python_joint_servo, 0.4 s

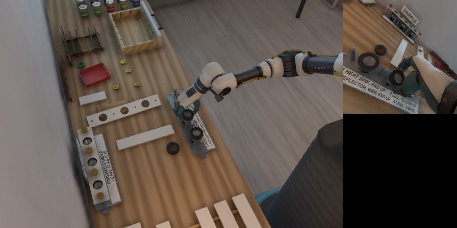R joints -2 52 95 49 -53 6, 451 -497 72, 2 0 -100, 100 -1 2, 47, tips 16 14 124, 24 75 125, 6 75 125, -10 43 56, -22 42 51. Torso joints 407. Base. Camera 797 242 1158, -21 -56 -80, -94 35 0
arm.servo_j([-0.028, 0.916, 1.661, 0.852, -0.930, 0.099])
arm.gripper.move(0.047)
arm.move_thumb(0.016, 0.014, 0.124)
arm.move_index(0.024, 0.075, 0.125)
arm.move_middle(0.006, 0.075, 0.125)
arm.move_ring(-0.010, 0.043, 0.056)
arm.move_little(-0.022, 0.042, 0.051)
torso.move(0.407)
base.move(0.000, 0.000, 0.000)

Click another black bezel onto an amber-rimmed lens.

arm.servo_j([-0.019, 0.897, 1.644, 0.845, -0.928, 0.081])
arm.gripper.move(0.032)
arm.move_thumb(0.019, 0.055, 0.111)
arm.move_index(0.021, 0.054, 0.120)
arm.move_middle(0.006, 0.055, 0.118)
